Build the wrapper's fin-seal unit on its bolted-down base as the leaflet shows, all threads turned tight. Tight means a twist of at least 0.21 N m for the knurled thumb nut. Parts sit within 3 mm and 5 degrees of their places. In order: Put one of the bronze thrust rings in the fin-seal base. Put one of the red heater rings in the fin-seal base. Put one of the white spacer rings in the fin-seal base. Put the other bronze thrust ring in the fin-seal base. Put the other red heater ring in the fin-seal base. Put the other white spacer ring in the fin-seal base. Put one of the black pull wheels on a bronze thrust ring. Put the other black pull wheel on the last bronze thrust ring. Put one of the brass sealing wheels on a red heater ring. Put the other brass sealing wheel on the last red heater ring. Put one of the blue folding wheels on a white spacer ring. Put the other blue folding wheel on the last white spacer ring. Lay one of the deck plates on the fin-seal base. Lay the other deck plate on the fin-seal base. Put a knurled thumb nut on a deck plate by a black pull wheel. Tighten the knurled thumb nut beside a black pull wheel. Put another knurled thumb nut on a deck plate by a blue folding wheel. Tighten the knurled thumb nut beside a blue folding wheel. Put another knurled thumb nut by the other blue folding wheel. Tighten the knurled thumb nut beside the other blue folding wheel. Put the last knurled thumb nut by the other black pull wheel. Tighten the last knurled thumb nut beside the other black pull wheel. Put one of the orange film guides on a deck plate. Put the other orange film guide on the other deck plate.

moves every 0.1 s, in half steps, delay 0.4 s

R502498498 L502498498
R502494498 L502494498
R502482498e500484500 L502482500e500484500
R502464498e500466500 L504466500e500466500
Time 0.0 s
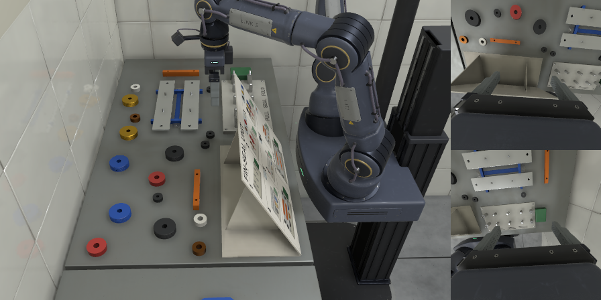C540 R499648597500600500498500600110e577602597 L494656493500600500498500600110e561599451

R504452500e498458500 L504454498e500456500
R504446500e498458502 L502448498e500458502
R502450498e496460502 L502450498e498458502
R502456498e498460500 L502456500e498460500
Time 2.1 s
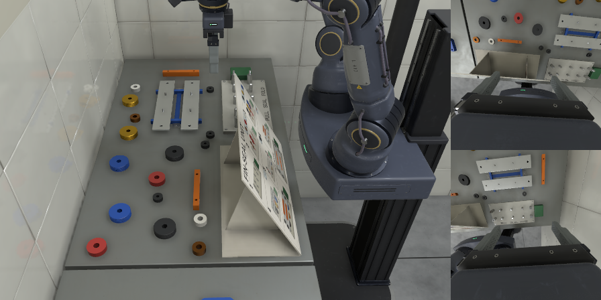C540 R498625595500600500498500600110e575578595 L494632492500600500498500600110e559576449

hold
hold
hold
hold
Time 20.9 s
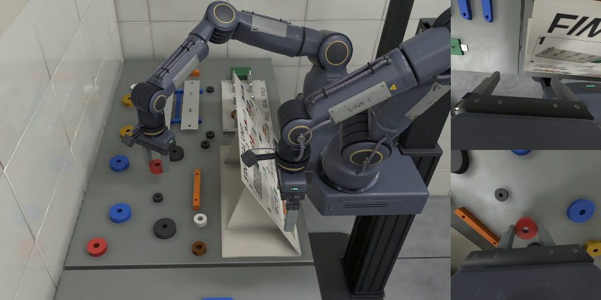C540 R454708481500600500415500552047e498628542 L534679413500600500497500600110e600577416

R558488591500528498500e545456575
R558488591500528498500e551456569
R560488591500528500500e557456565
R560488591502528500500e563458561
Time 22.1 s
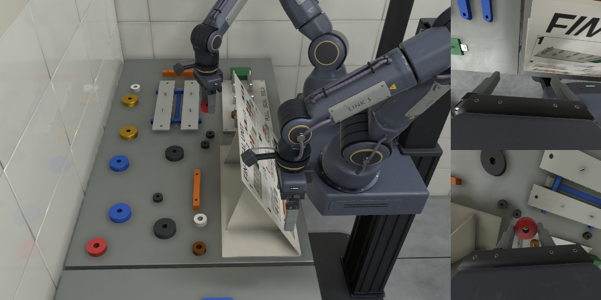C540 R488698535500600500458500591047e532595586 L534679414500600500497500600110e600577416

R554510581502526498500
R539528559502520500500
R525540538500514500500e496512518
R512546518500508500500e478522524
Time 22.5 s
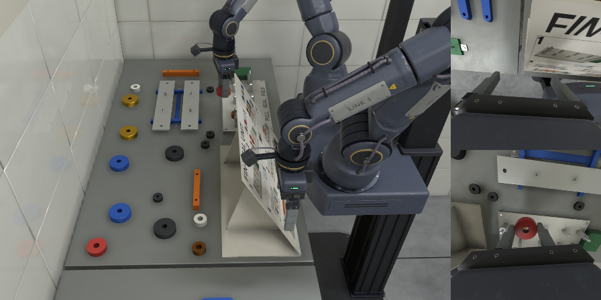C540 R501696556499600500480500598047e551586590 L534679414500600500497500600110e600577416

R504538506
R502520500
hold
hold
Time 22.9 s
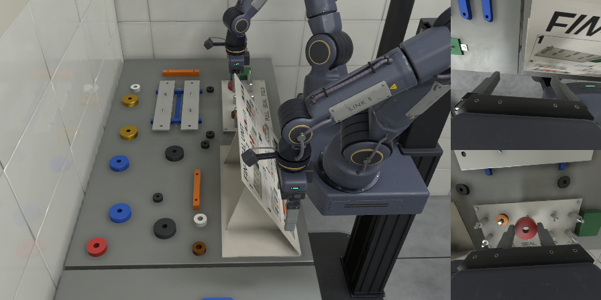C540 R510701570500600500496500600047e558585592 L534679414500600500497500600110e600577416

hold
R500500500
hold
R500504498
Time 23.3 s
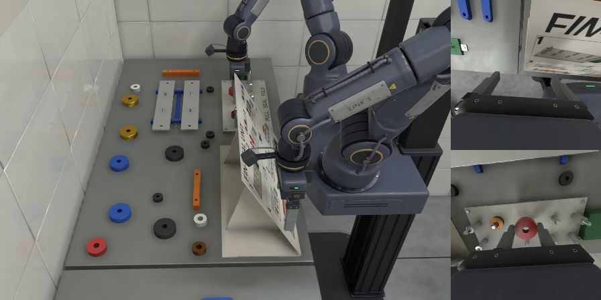C540 R510707571500600500497500600047e555588594 L534679414500600500497500600110e600577416

R502506498
R502510500
R502510500
R500510500
R502510500
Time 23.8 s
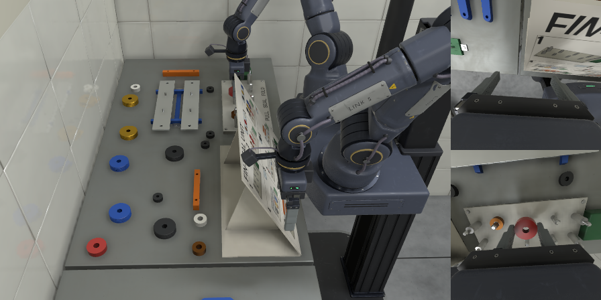C540 R510707571500600500497500600047e554588594 L534679414500600500497500600110e600577416

R502510500
R502510500
R502510500
R502510500
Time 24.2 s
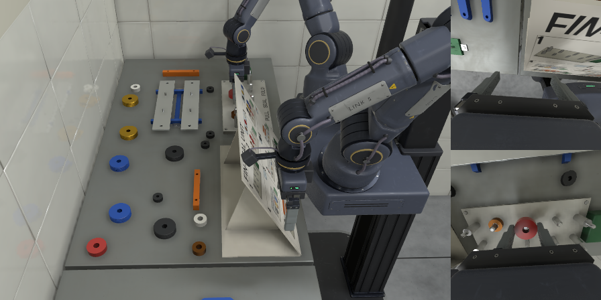C540 R510709570500600500497500600047e552589595 L534679414500600500497500600110e600577416

R502510500
R502510500
R500510500
R502498500
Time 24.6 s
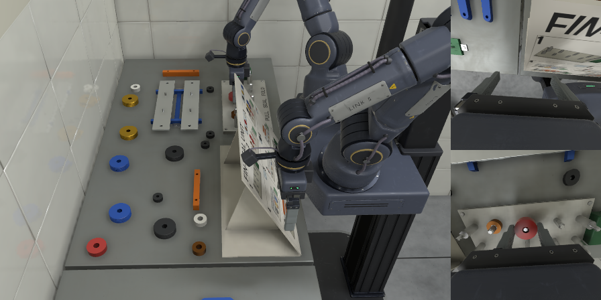C540 R510712570500600500497500600047e550591596 L534679414500600500497500600110e600577416

hold
hold
hold
hold
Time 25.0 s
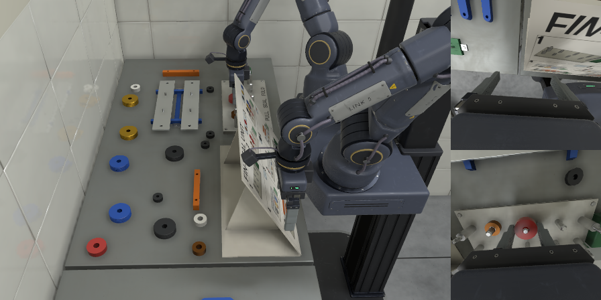C540 R510714570500600500497500600047e548592596 L534679414500600500497500600110e600577416

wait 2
R500498500
R500496500
R500500498
R500506498
R502510500
R502510500
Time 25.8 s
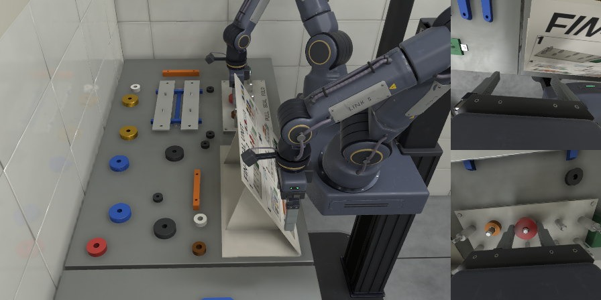C540 R510714570500600500497500600047e548592596 L534679414500600500497500600110e600577416

R502510500
R502510500
R500508500
R502506500
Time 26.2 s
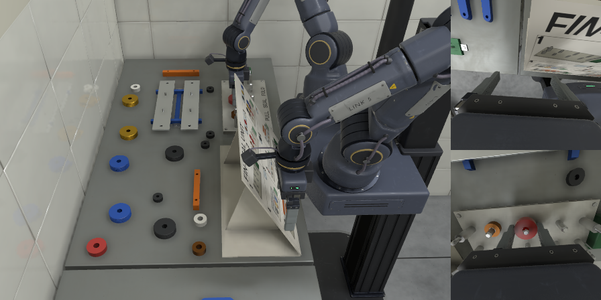C540 R510715570500600500497500600047e547593596 L534679414500600500497500600110e600577416

hold
R502502500
hold
R502498500
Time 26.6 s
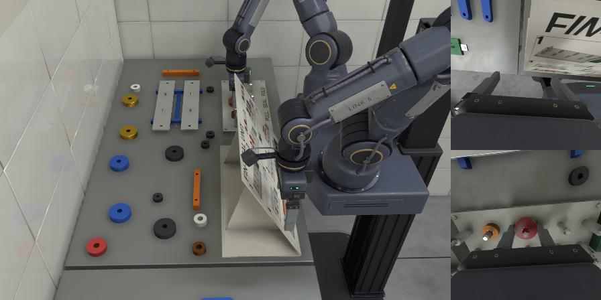C540 R510718570500600500497500600047e545594597 L534679414500600500497500600110e600577416

hold
hold
hold
R502498500500500500510
R502500500500500500508
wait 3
R502484500
R502462500
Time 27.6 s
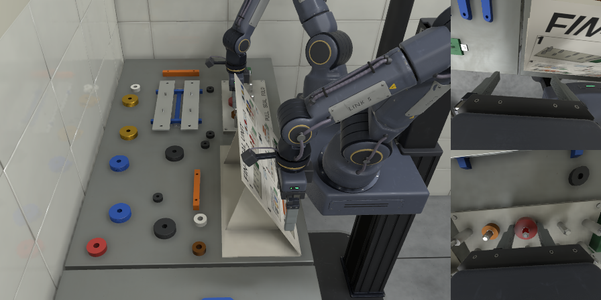C540 R510718570500600500497500600047e545594597 L534679414500600500497500600110e600577416

R502438500
R500420498
R478422506500500502500
R442440517500500508500
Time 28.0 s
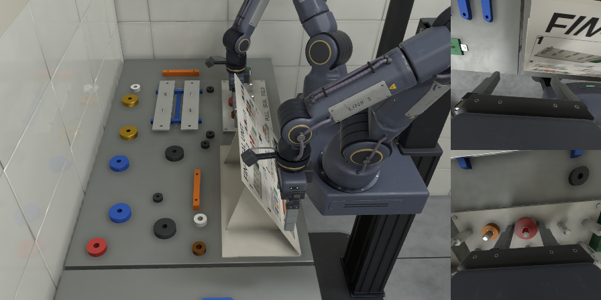C540 R510717570500600500497500600055e546593596 L534679414500600500497500600110e600577416

R412466526498502510500
R399490530498500510500
R395508534500500512500e447542533
R395514534500500512500e445548531
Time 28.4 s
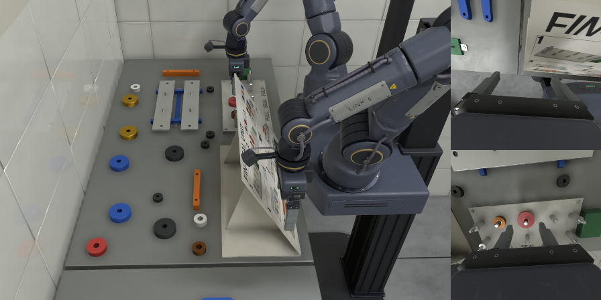C540 R508702571499600500497500600055e557585592 L534679414500600500497500600110e600577416

R393516532500500512500e442550525
R395516532500500514500e444550517
R393516532500500514500e444552515
R395518532502500514500e444554511
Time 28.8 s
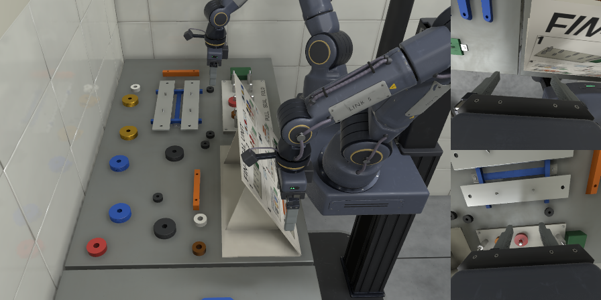C540 R488698577491600500497500600055e551590595 L534679414500600500497500600110e600577416

R395518532502502514500e444558507
R397516532500500512500
R397514532500500512500
R395516532500500514500
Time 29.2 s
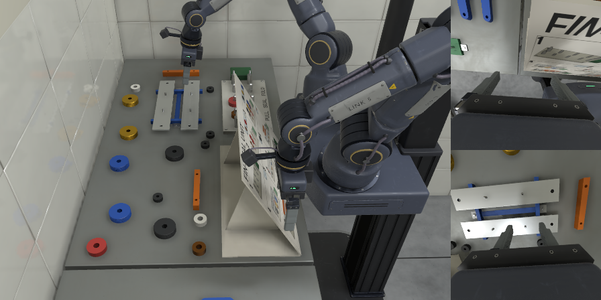C540 R467701583484599499497501600055e538602600 L534679414500600500497500600110e600577416

R403516528500500514500
R416512524502500512500
R436508519502500508500
R450506515500500508500
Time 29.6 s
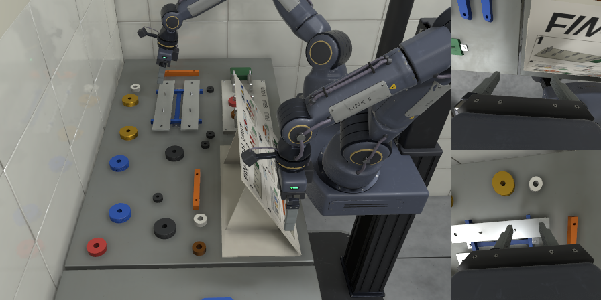C540 R441705590475597499498501600055e526615601 L534679414500600500497500600110e600578416

R466504511
hold
hold
R502498500
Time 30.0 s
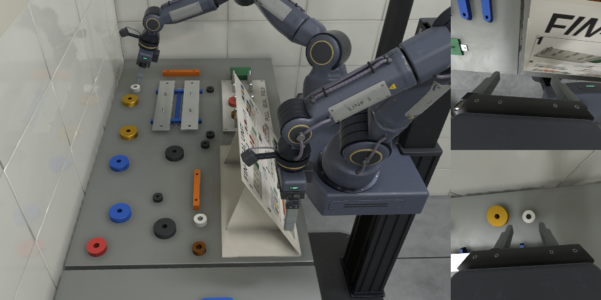C540 R423709596468595499497500600055e516628598 L534679414500600500497500600110e600578416

R502498500502500500493
R500510500
R500524500
R502536502500502502500
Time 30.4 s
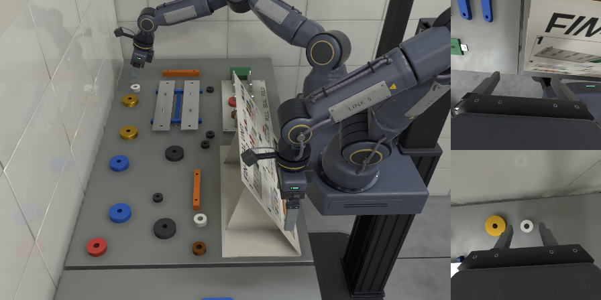C540 R418709597466594498497501600055e513631596 L534679414500600500497500600110e600578416

R502538500
R502534500500500500500
R502522500
R502514498
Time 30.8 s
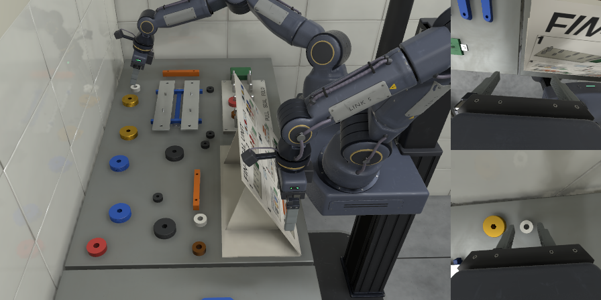C540 R418711597466594499497500600048e513633596 L534679414500600500497500600110e600578416

hold
R502498500
hold
hold
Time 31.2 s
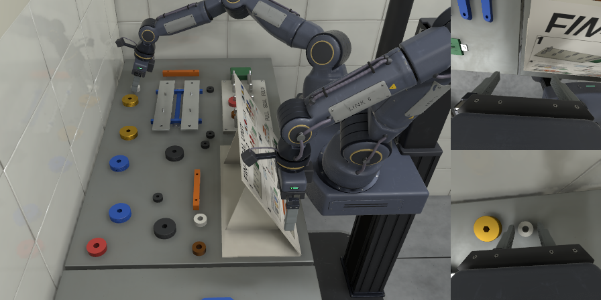C540 R418719597466594499498500600048e512637596 L534679414500600500497500600110e600578416

hold
hold
R502498496e502506504
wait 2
R502498500500500500460
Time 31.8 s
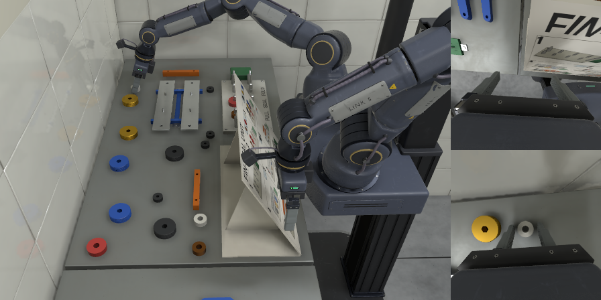C540 R418720597466594500498500600048e512637596 L534679414500600500497500600110e600578416

R502498500500500500460
R502498500500500500460
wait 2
R502498498500500500463
hold
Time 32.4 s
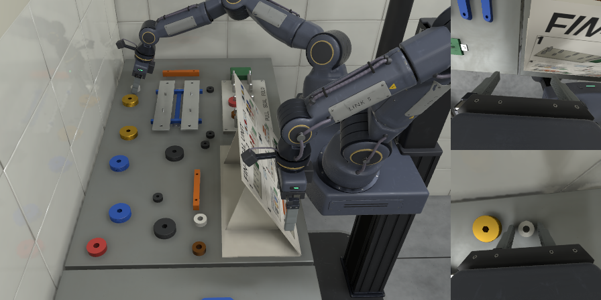C540 R418720597466594499498500600048e512638597 L534679414500600500497500600110e600577416

R502482500
R502458500
R512436498
R526428496
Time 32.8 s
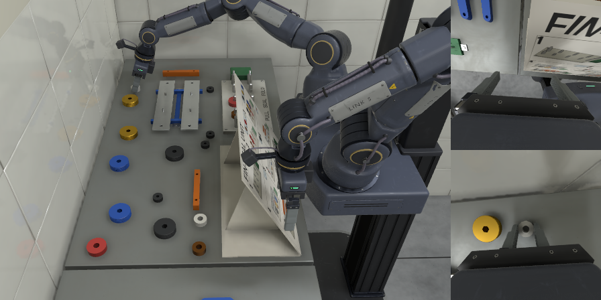C540 R418720597466594499498500600032e512638597 L534679414500600500497500600110e600577416

R554434495
R584450492
R604464492
R610476490e578428523
